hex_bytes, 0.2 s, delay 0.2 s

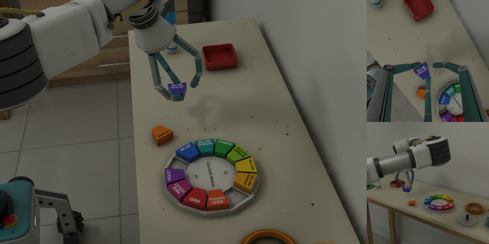R -38 653 875, 30 94 15, 54 -4 -84, 38, tips 0 -27 200, 19 11 198, -23 14 199. Camera 1513, -4 65 76, 100 6 0

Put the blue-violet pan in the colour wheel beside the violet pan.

6319157769828214AFDDA800800800800800800800800800
